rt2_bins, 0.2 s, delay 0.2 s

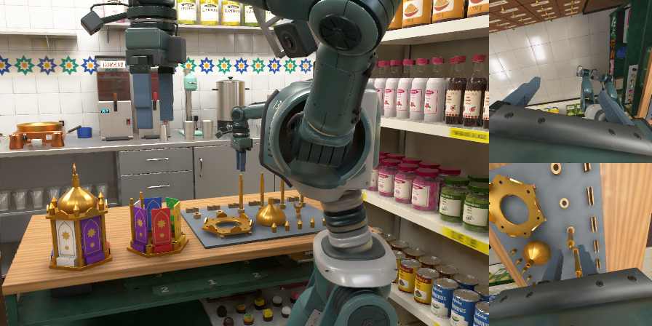R 267 -678 197, 0 0 -100, 41 -91 0, 30. L 305 359 484, 0 0 -100, 0 -100 0, 110. Base. Camera 127 1002 538, 7 -98 -19, -100 -7 -1

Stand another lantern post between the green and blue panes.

0 128 127 117 128 128 128 186 128 128 128 128 128 128 0 128 128 128
